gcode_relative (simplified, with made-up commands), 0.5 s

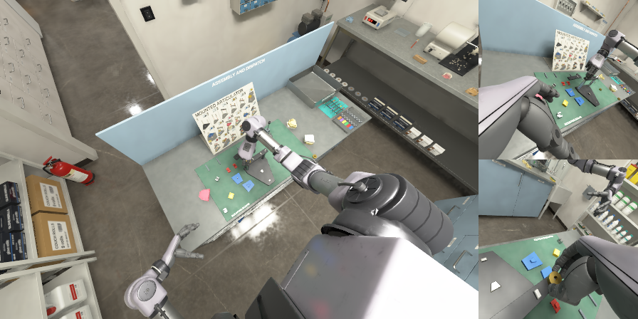R 398 -340 153, -3 2 -100, -28 96 3, 18, tips 15 30 124, 22 64 125, 5 62 124, -12 43 56, -28 40 51. L 298 93 244, -50 -67 -55, -86 47 21, 96, tips 15 12 123, 26 -105 124, 5 -106 125, -16 -106 122, -40 -102 103. Base. Head -48 66. Camera 200 -44 962, 27 -30 -91, -74 -67 0

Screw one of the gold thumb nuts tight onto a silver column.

T1 G91 G1 X1.3 Y0.9 Z-3.7 A-2.1 B1.6 C-0.4 S3.2
T1 M100 (middle) 0.0 1.1 -0.5
